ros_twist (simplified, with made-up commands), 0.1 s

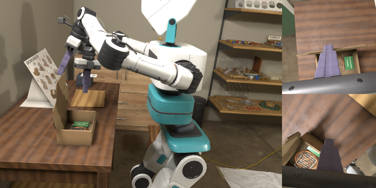R 456 -163 154, 7 10 -99, -90 -42 -11, 0. L 546 41 307, 42 -2 -91, -5 -100 0, 0. Base. Camera 371 1118 604, -16 -93 -33, -99 14 9

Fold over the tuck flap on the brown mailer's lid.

right_twist: {linear: {x: 0.001, y: -0.091, z: 0.031}, angular: {x: 0.13, y: -0.12, z: 0.70}}
right_gripper: {position: 0.000}
left_twist: {linear: {x: 0.000, y: 0.000, z: 0.000}, angular: {x: 0.00, y: 0.00, z: 0.00}}
left_gripper: {position: 0.000}
cmd_vel: {linear: {x: 0.000, y: 0.000}, angular: {z: 0.00}}
